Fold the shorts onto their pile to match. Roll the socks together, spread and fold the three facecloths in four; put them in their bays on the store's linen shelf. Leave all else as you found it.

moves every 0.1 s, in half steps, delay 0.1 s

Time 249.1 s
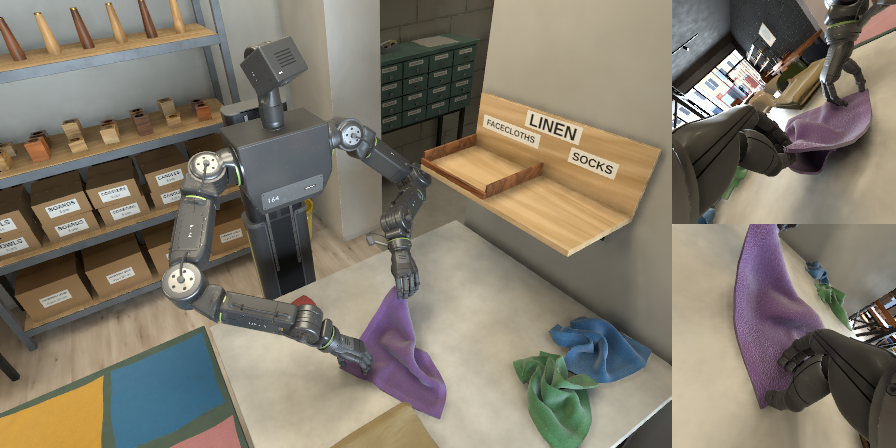C536 R495723403500600500600500501034t513516604i518563605m504563605r489564602l477565592e401659416 L529700439501594466496534594002t513465603i517452605m504450604r489455602l477453591e554675546

hold
R498506502
R498504502
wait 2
Rt500501500r500495500l500495500
R500502500t500506499i500497500m500498500r500494500l500494500
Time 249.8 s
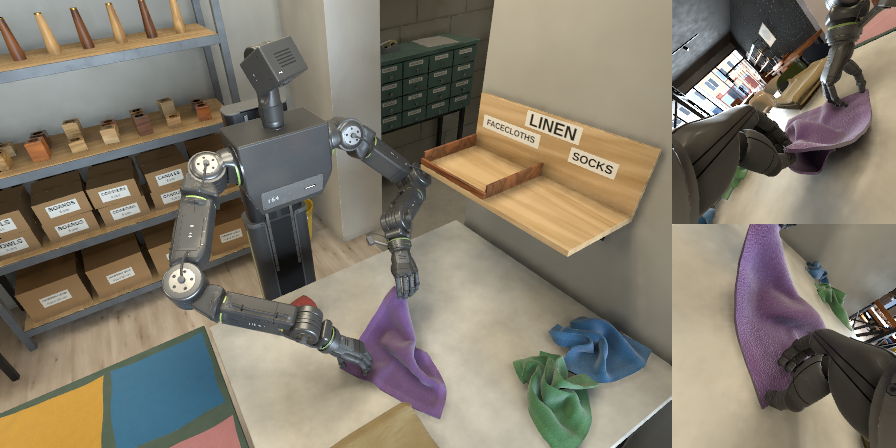C536 R495723403501600500600499501034t513516604i518562605m504562605r489563602l477565592e401659416 L529700439501594466496534594002t513465603i517452605m504450604r489455602l477453591e554675546

Rt501511498i500495499m500497499
R500504502t501512498i500494499m500496499r500497500l500497500
Rt501509498i500494499r500497500l500498500
R500502502t500506499m500497500r500497500l500497500
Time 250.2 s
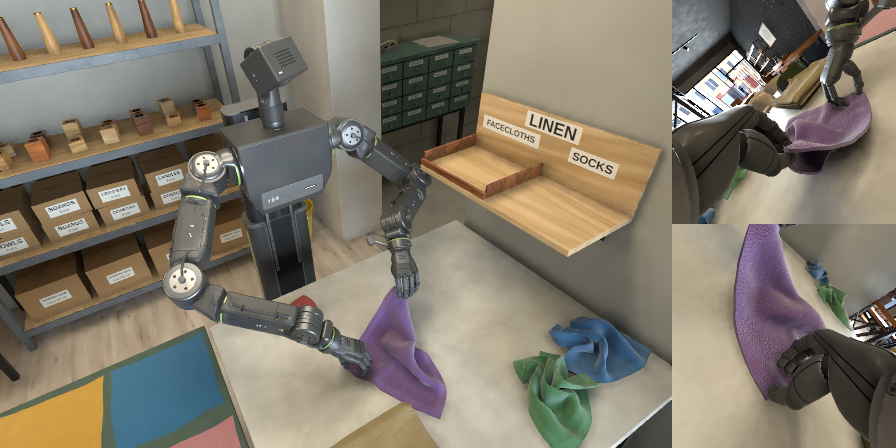C536 R495723403501600500600499501020t513526603i518558604m504559604r489557602l477559592e402659416 L529700439501594466496534594002t513465603i517452605m504450604r489455602l477453591e554675546

Ri500496499m500497500r500497500l500497500
Rt500503500i500497500m500497500l500497500
R498504502t500500501r500498500
Rt500498501i500500501m500499501r500498500l500498500
